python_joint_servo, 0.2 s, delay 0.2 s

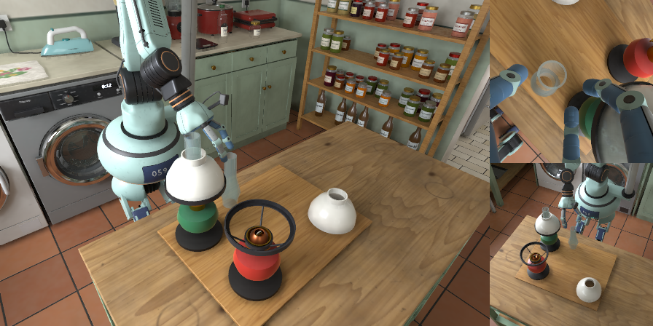R joints 12 -10 137 63 27 -1, 393 9 191, 53 27 -81, 43 -90 -1, 55, tips 0 -60 147, 20 12 150, -21 12 150. Torso joints 223. Base. Camera 931 -365 633, -62 53 -58, 63 77 4
arm.servo_j([0.213, -0.169, 2.393, 1.107, 0.463, -0.022])
arm.gripper.move(0.055)
arm.move_thumb(0.000, -0.060, 0.147)
arm.move_index(0.020, 0.012, 0.150)
arm.move_middle(-0.021, 0.012, 0.150)
torso.move(0.223)
base.move(0.000, 0.000, 0.000)

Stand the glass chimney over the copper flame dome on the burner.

arm.servo_j([0.203, -0.154, 2.398, 1.143, 0.447, -0.056])
arm.gripper.move(0.035)
arm.move_thumb(0.000, -0.057, 0.147)
arm.move_index(0.009, 0.005, 0.147)
arm.move_middle(-0.009, 0.005, 0.147)
